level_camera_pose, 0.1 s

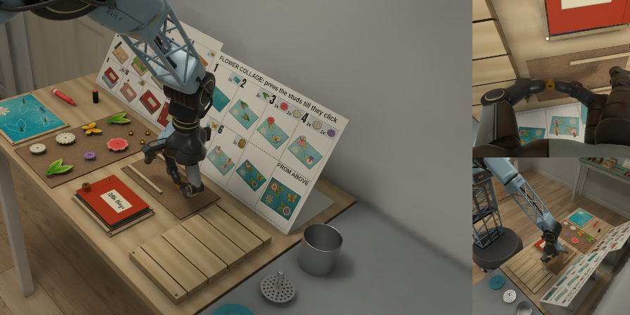R -57 788 959, -4 100 6, -54 -7 84, 15, tips 0 -22 157, 30 110 167, 0 16 160, -30 113 166. Base. Camera 1666, 6 59 81, 100 -10 0
R486697490496600506446493584015t500500500i500500500m500500500r500500500 B500500500

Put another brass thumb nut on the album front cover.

R477697491494600504420493560000t500502499m500497499r500498502
